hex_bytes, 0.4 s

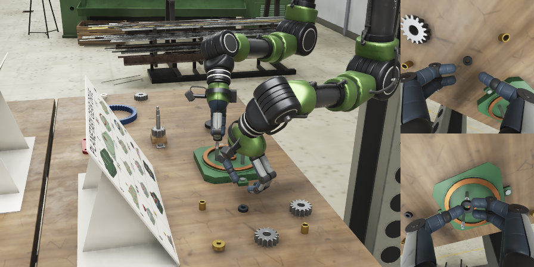R 46 538 1184, 0 100 0, 6 0 100, 12, tips 0 -14 128, 12 14 130, -12 15 131. L 100 560 970, 0 100 1, -73 0 69, 36, tips 0 27 130, 12 -26 130, -12 -26 130. Base. Camera 622, 0 41 91, 100 0 0

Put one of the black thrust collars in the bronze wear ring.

8147F685D800800800FFF8008008008008008008008008007F8809938800800800B6A800800800800800800800800800800800800
